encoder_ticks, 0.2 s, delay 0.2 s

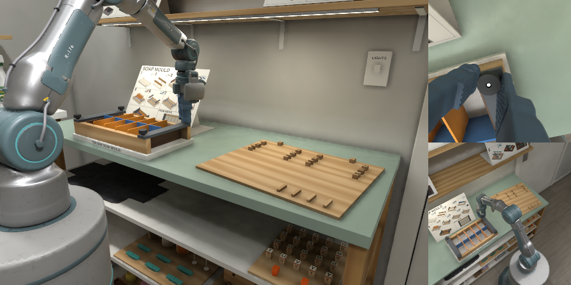R joints 11 29 91 0 60 -144, 596 -114 97, -1 0 -100, -74 -68 0, 26. Torso joints 104. Base. Camera -398 -600 359, 89 34 -30, 35 -94 1
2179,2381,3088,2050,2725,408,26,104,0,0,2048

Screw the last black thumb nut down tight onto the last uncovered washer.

2175,2378,3092,2045,2722,520,0,104,0,0,2048
